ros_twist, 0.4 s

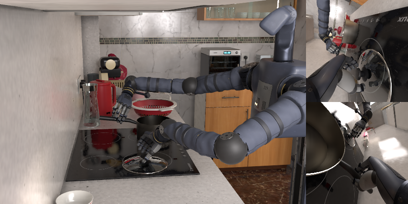R 660 -410 1007, 44 15 -89, -5 99 14, 9, tips 16 33 124, 22 55 125, 5 59 124, -13 59 122, -28 54 109. L 570 -83 945, 54 -18 -82, 16 98 -11, 58, tips 15 -10 124, 21 -83 126, 4 -83 125, -12 -84 122, -28 -86 109. Camera 704 1278 1493, -12 -97 -23, -99 12 0

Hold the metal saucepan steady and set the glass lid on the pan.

right_twist: {linear: {x: 0.006, y: 0.026, z: 0.000}, angular: {x: -0.01, y: 0.00, z: -0.42}}
right_gripper: {position: 0.000}
right_thumb: {thumb_x: 0.000, thumb_y: 0.000, thumb_z: 0.000}
right_index: {index_x: 0.000, index_y: 0.000, index_z: 0.000}
right_middle: {middle_x: 0.000, middle_y: 0.000, middle_z: 0.000}
right_ring: {ring_x: 0.000, ring_y: 0.000, ring_z: 0.000}
right_little: {little_x: 0.000, little_y: 0.000, little_z: 0.000}
left_twist: {linear: {x: 0.000, y: 0.000, z: 0.000}, angular: {x: 0.00, y: 0.00, z: 0.00}}
left_gripper: {position: 0.058}
left_thumb: {thumb_x: 0.000, thumb_y: 0.000, thumb_z: 0.000}
left_index: {index_x: 0.000, index_y: 0.000, index_z: 0.000}
left_middle: {middle_x: 0.000, middle_y: 0.000, middle_z: 0.000}
left_ring: {ring_x: 0.000, ring_y: 0.000, ring_z: 0.000}
left_little: {little_x: 0.000, little_y: 0.000, little_z: 0.000}
